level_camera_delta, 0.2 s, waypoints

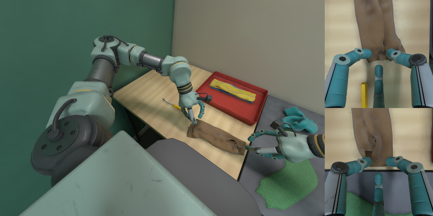R 357 427 157, -38 87 32, 89 25 39, 33, tips 0 -25 146, 21 12 147, -22 13 147. L 152 426 288, 39 86 -32, -23 -25 -94, 34, tips 0 25 147, 21 -13 146, -22 -12 146. Base. Camera 485, 0 77 64, 100 0 0

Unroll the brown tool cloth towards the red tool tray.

R497502500503493494494t500501500i499499500m501500500 L502502499499500504495t500498500i499501500m501501500 B500500500
